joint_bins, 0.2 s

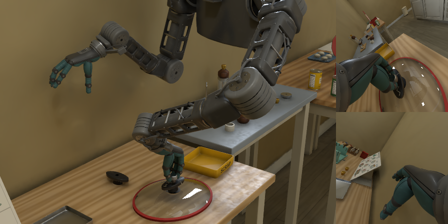R joints 3 12 -17 128 -7 -74 21, 523 -172 1145, 34 -1 -94, 94 0 34, 96, tips 15 -12 123, 21 106 124, 4 106 125, -13 107 122. L joints 53 32 -98 90 94 -71 -107, 307 93 883, 1 1 -100, 94 34 1, 17, tips 15 -29 124, 20 -64 125, 3 -59 125, -12 -56 122. Torso joints 631. Base. Camera 995 1214 1622, -48 -80 -37, -86 52 0

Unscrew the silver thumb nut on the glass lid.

128 128 128 128 128 128 128 255 128 128 128 128 128 128 128 128 128 128 128 128 116 152 137 147 124 174 187 6 128 128 128 128 128 128 128 128 128 128 128 128 128 128 128 128
